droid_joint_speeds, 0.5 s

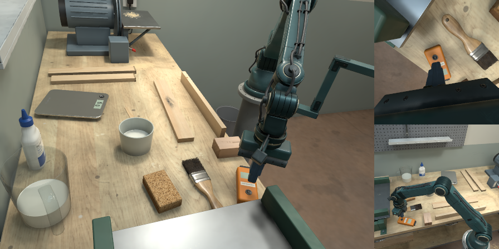R joints -11 42 85 0 53 0, 523 102 80, 0 0 -100, 19 -98 0, 0. Camera 1043 102 554, -76 -29 -58, -44 89 12

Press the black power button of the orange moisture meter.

[-0.01, 0.06, -0.03, 0.00, -0.04, 0.01, 1.00]
